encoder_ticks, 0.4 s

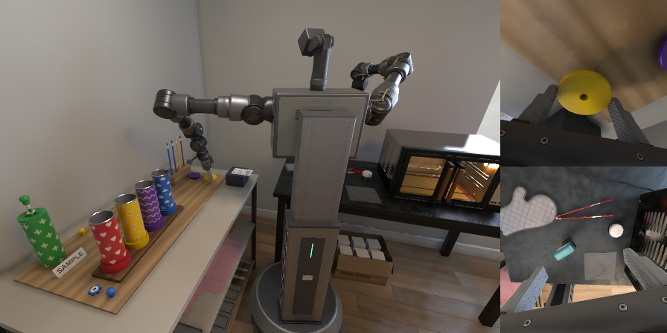R joints 126 38 -130 87 -76 29 133, 564 -386 1184, 0 0 -100, 0 -100 0, 110. L joints 21 97 -66 119 -38 -3 35, 254 512 910, 8 -23 -97, 95 31 0, 74. Torso joints 843. Base. Camera -940 254 1532, 90 2 -43, 2 -100 0
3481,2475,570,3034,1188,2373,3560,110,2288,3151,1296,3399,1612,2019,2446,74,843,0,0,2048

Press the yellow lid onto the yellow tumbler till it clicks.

3481,2476,570,3035,1188,2373,3560,110,2287,3328,1145,3517,1767,2041,2385,55,843,0,0,2048
